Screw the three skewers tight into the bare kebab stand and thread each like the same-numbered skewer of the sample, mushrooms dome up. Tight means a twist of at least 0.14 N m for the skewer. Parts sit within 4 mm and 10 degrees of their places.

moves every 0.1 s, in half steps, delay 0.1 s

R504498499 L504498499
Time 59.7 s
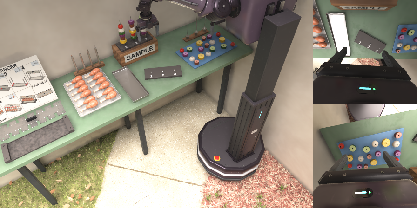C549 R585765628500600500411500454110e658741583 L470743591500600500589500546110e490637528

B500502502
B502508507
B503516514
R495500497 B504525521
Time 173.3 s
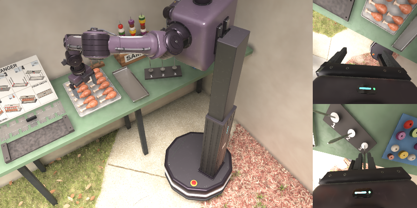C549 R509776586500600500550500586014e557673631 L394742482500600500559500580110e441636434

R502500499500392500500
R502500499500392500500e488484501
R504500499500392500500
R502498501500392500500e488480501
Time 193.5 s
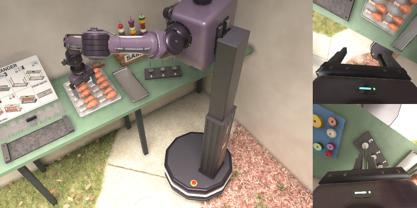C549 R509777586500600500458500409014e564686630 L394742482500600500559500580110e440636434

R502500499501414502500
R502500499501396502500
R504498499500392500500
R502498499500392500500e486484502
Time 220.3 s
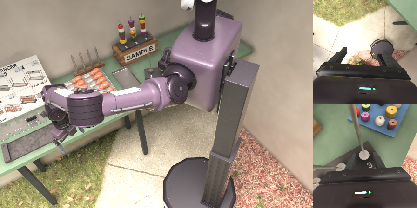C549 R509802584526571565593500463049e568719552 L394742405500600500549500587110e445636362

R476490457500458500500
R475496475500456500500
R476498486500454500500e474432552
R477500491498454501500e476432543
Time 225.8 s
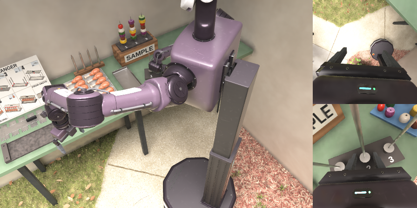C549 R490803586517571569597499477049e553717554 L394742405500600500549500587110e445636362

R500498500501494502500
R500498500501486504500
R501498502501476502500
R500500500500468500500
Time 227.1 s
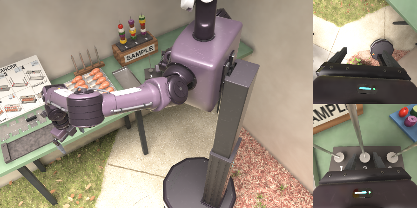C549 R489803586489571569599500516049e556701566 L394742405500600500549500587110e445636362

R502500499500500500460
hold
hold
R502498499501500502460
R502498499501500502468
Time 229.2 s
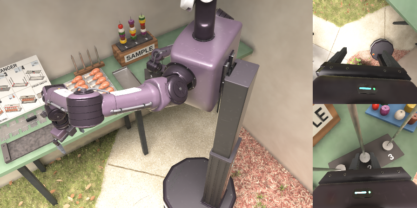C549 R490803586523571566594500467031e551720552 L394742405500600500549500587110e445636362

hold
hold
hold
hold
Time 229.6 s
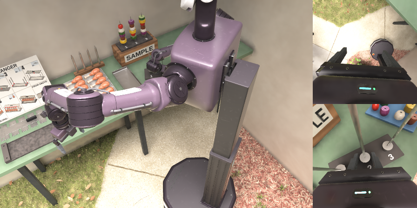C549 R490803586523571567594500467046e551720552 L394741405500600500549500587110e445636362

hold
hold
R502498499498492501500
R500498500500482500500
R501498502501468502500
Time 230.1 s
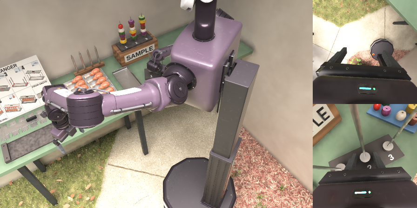C549 R489803585520571567596500471049e551719552 L394742405500600500549500587110e445636362

R499498502501454502500
R500500500500448500500
R500500500500446500500
R502500499498444501500
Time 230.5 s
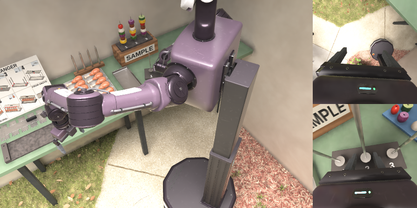C549 R488803586495570571600501506049e554707563 L394741405500600500549500587110e445636362

R503502497498444501500
R503502497500446500500
R503500497500450500500
R501500498500462500500e516482506
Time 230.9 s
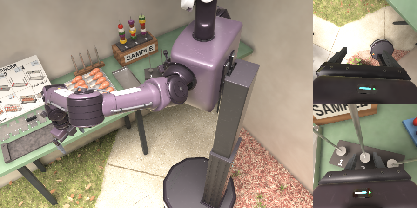C549 R488803586467571563589500546049e555691571 L394741405500600500549500587110e445636362

R502498499500476500460
R504500499500488500460e512502499
R500498500501496502460
hold
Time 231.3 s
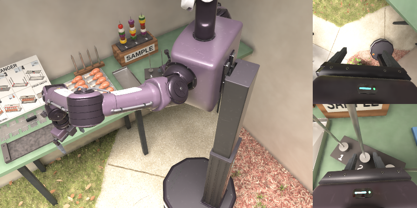C549 R488803585458571556580500559049e558689572 L394741405500600500549500587110e445636362

hold
R502500499500500500460
hold
hold
R504500499500502500500
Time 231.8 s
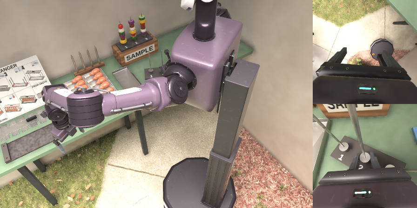C549 R488803585457571556580501560031e558689571 L394741405500600500549500587110e445636363

R504500499500508500500
R504500499500516500500
R504500499500526500500
R504500499500532500500
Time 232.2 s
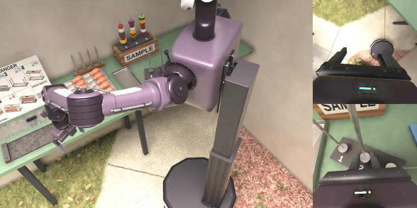C549 R488803585463571560585501552031e558690571 L394741405500600500549500587110e445636362

R504500499500534500500
R504500499500536500500
R504500499500536500500
R504500499500536500500
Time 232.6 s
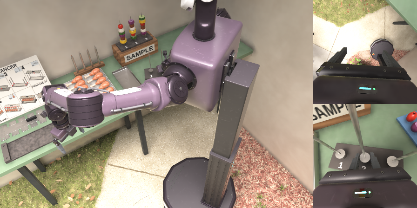C549 R488803586481571568596501527031e557696569 L394741405500600500549500587110e445636362

R504500499500536500500
R504500499500536500500
R504500499498536501500
R504500499498538501500
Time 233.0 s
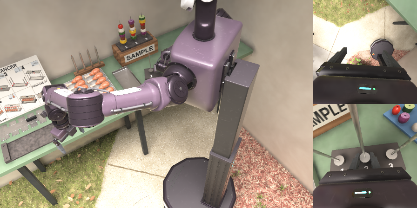C549 R489803586500571571600500500031e556706563 L394741405500600500549500587110e445636362

R504498499501538502500
R504498501501538502500
R504500501500538500500
R504500499500538500500
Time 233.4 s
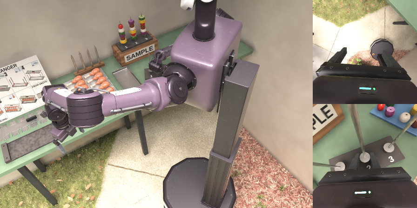C549 R489803586519571568596500473031e554717554 L394742405500600500549500587110e445636362

R503500497500530500500
R504500499501522502500
R504500499
R504500501500504500500
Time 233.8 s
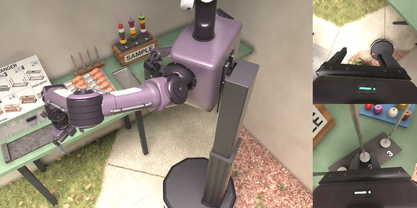C549 R490803585532571563589500455031e549723547 L393742405500600500549500587110e445636362

hold
hold
R504500501500502500518
hold
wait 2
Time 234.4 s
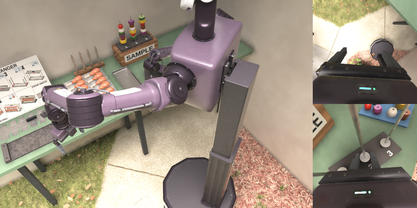C549 R490803585532571563589500454031e549723547 L394742405500600500549500587110e445636362

hold
hold
hold
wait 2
R502498499
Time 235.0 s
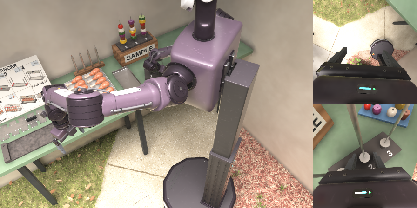C549 R490803585533571563589500454049e549723547 L394742405500600500549500587110e445636362

R500498500
hold
hold
hold
R501496487500494500500
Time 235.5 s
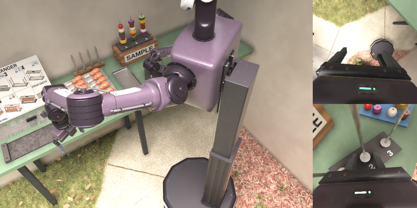C549 R489803585533571563589500454049e548723547 L394742405500600500549500587110e445636362

R497492474500486500500
R492490461500476500500
R486488452500466500500
R480490456500452500500
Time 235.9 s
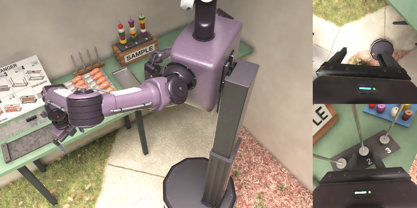C549 R488802578523571567594500467049e551723548 L394742405500600500549500587110e445636362

R476492469501444502500
R476496486500440500500e490426567
R476500496498438499500e492418564
R475502500498436501500e494418555
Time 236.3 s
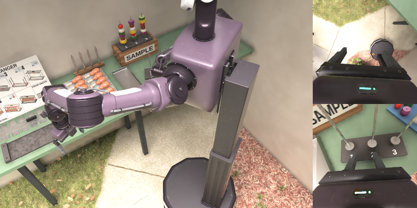C549 R482800572493571571600500510049e552712559 L394742405500600500549500587110e445636362

R474502503498436501500e493424543
R471502516500446500500e486444526
R464506530501460502500
R465508540501476502500
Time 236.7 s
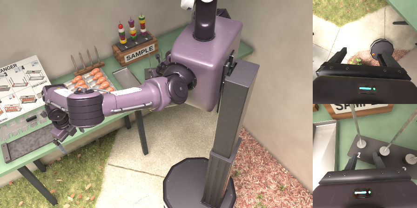C549 R475801575465571561586500550049e550696568 L394741405500600500549500587110e445636362

R468508543
R477506533
R488502518
R498498509
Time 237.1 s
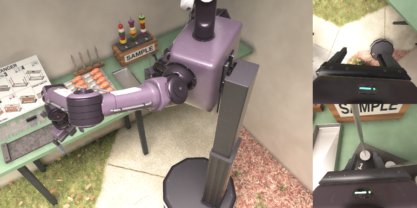C549 R469803583460571558583500556049e547695568 L393742405500600500549500587110e445636362

hold
hold
hold
R500500500
R500502500500500500460
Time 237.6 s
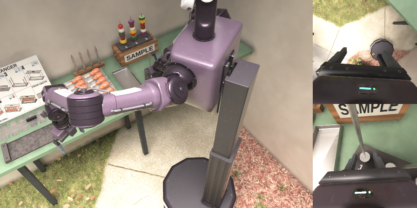C549 R468803583460571558583500556049e547695568 L394741405500600500549500587110e445636362

R502500501500500500460
R502498501500500500460
R502498499
R502498499500500500463
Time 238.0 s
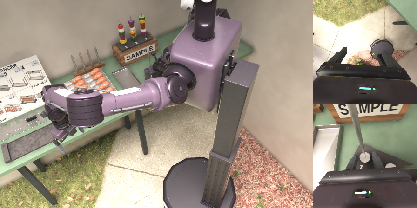C549 R468803584460571558583500556036e546695568 L394742405500600500549500587110e445636362

hold
hold
R502500499500508500500
R504500499500518500500
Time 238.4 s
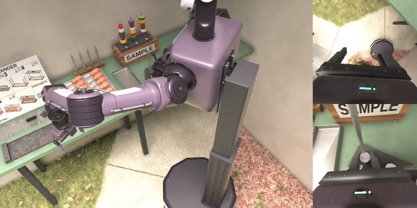C549 R468803584461571559583500556031e546695568 L394741405500600500549500587110e445636362

R504500499500526500500
R504500499500534500500
R504498501500538500500
R504498501500538500500
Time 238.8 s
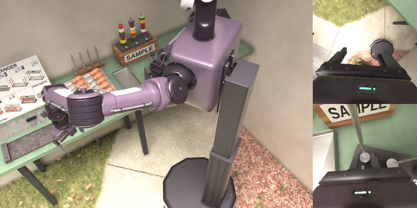C549 R468803584475571566593500536031e545700566 L394741405500600500549500587110e445636362

R504498499500538500500
R504498499501540502500
R504498501501540502500
R502498501500538500500
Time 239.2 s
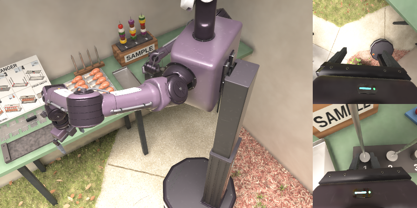C549 R469803584494571570600500508031e542709559 L394741405500600500549500587110e445636362

R504498501500540500500
R504498499501540502500
R503498497501540502500
R504498499501538502500
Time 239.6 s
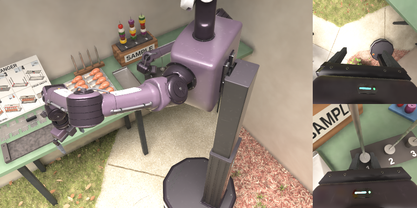C549 R469803584515571569598500479031e537717550 L394741405500600500549500587110e445636362

R504498499500538500500
R504498499500538500500
R503500497501532502500
R504500499501524502500
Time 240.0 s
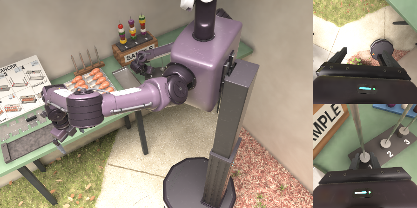C549 R470803584533571562588499453031e528720542 L394742405500600500549500587110e445636362

R504498499500512500500
hold
hold
hold
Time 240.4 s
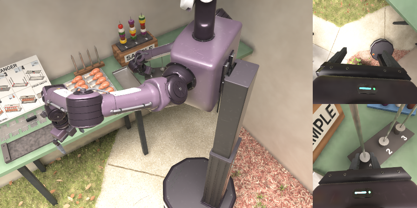C549 R470803584538571560585500447031e525720540 L394742405500600500549500587110e445636362

hold
hold
R504498501
hold
hold
R507498502500502500518
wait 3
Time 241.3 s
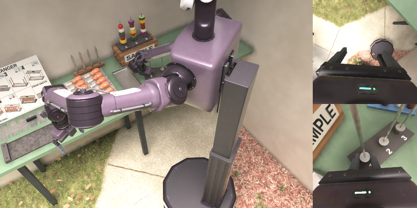C549 R470803584538571560585500447036e525720540 L393742405500600500549500587110e445636362

hold
R501498498
hold
hold
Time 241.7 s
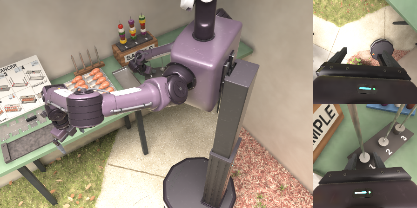C549 R470803584538571559584500446049e525720540 L394741405500600500549500587110e445636362

hold
hold
hold
R504498501501500502460
R502498501501500502460
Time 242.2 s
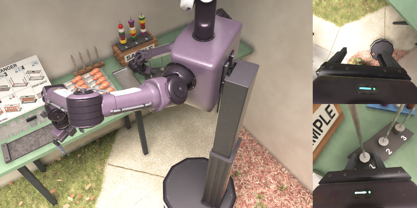C549 R470803584538571559584500446049e525720540 L394742405500600500549500587110e445636362

R502500501500500500460
hold
R504498499500500500460
R504498499501500502468
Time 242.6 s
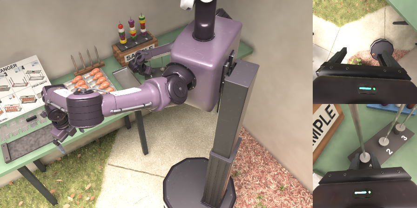C549 R470803584538571560584500446031e525720540 L394742405500600500549500587110e445636362

hold
R504498499500504500500
R504498499500510500500
R504498499501516502500
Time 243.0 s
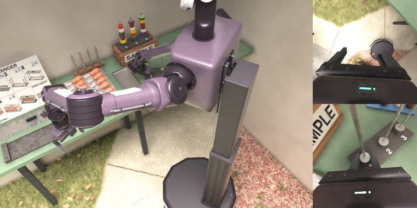C549 R470803584539571559584500445031e524720540 L394742405500600500549500587110e445636362

R504498499501522502500
R503498497500520500500
R503498497500514500500
hold
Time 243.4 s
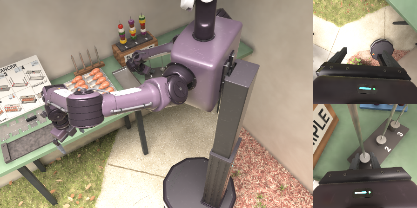C549 R470803584546570554576500435031e519718537 L394742405500600500549500587110e445636362

hold
hold
R504498499498502501518
hold
hold
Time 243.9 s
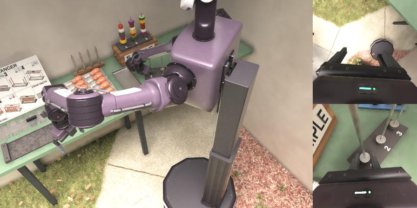C549 R470803584547571553575500434031e518718537 L394742405500600500549500587110e445636362

hold
hold
hold
hold
hold
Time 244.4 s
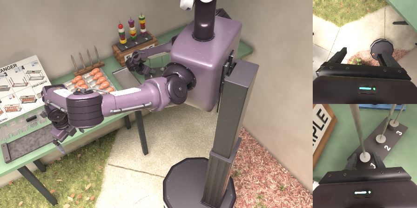C549 R470803584547571553575500434049e518718537 L394742405500600500549500587110e445636362

hold
R495494489501500502500
R483488475
R475482459
R477476452500496500507
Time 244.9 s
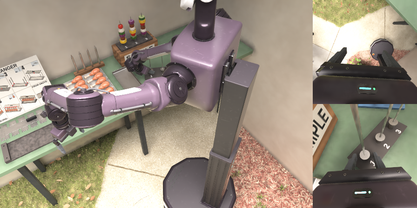C549 R468802581546571553575500434049e517718536 L394742405500600500549500587110e445636362

R510478458500486500500
R554484476500480500500
R587488494500476500500
R600492503500474500500
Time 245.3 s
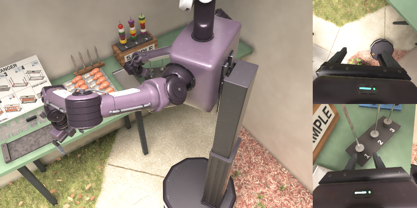C549 R469798572541571557581501441049e528724536 L393742405500600500549500587110e445636362

R611494506502472499500
R622492508501468498500
R628490506499464498500
R630490506500464500500
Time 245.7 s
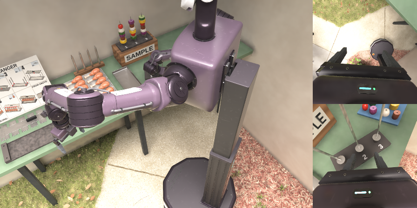C549 R493796573527571565592501460056e558727543 L394741405500600500549500587110e445636362

R616494507499468498500
R587496510499478498500e553408563
R563498513499484498500e529420550
R556498510499484498500e515422544
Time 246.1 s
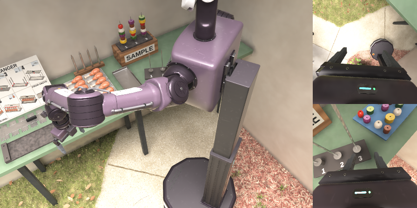C549 R516794575511570570599501483056e579708558 L394741405500600500549500587110e445636363

R555498513500486500500e508420539
R553498530500488500500e509420533
R552500549500486500500e514428521
R553500561498486501500e523442509
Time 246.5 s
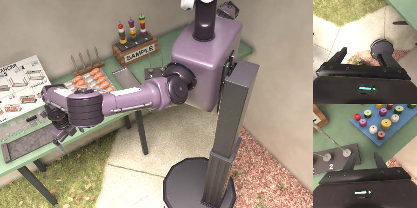C549 R528794579504570571600500494056e581690567 L393741405500600500549500587110e445636363

R549500586500486500500
R545502610500486500500
R544504621500486500500
R542502621500486500500
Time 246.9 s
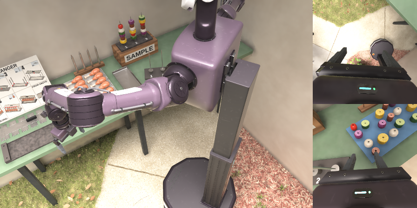C549 R538794598497570571600500505056e587679568 L394741405500600500549500587110e445636363

R542502621501486502500
R544502621501486502500
R543500619500486500500
R541500618500486500500
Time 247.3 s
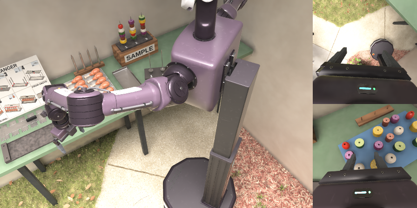C549 R547795626489570570599500515056e589676568 L394741405500600500549500587110e445636363

R538504608500488500500
R535504594500488500500
R525504566500492500500
R514504538500496500500
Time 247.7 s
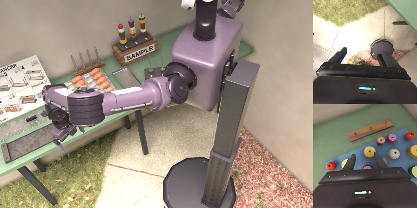C549 R555796651482570569597500525056e585681568 L394741405500600500549500587110e445636363

R506500515
hold
hold
hold
